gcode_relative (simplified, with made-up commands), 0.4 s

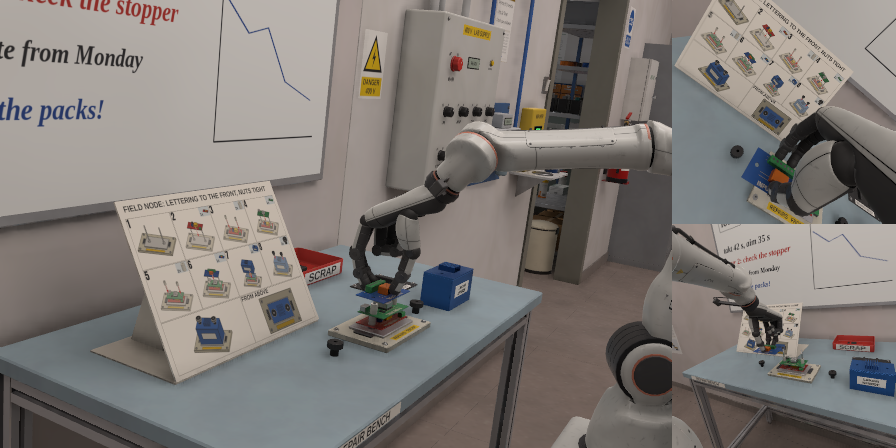R 507 151 134, 0 0 -100, 100 2 0, 34, tips 21 43 177, 32 97 177, 5 97 177, -14 57 94, -31 55 84. Base. Camera -67 1358 513, 48 -85 -21, -85 -51 10

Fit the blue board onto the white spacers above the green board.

G91 G1 X31.9 Y-76.0 Z12.0 A-0.1 B-0.1 C-0.4 S18.9
